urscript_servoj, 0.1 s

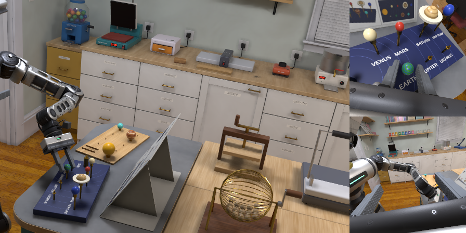R joints 49 28 -9 104 -53 87 -42, 372 -97 1257, -26 96 -7, 95 27 13, 110. L joints 57 41 -72 115 -154 69 61, 524 108 958, 72 -17 -67, -23 -97 0, 36. Torso joints 447. Camera 1536 -968 1826, -45 81 -39, 84 53 13
servoj([0.8609, 0.4955, -0.1567, 1.8219, -0.9290, 1.5199, -0.7252]) # right
rq_move(0) # right
servoj([1.0015, 0.7210, -1.2578, 2.0048, -2.6894, 1.2071, 1.0615]) # left
rq_move(172) # left
set_torso([0.447])

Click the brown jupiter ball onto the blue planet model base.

servoj([1.0018, 0.7244, -1.2565, 2.0111, -2.6860, 1.2105, 1.0616]) # left
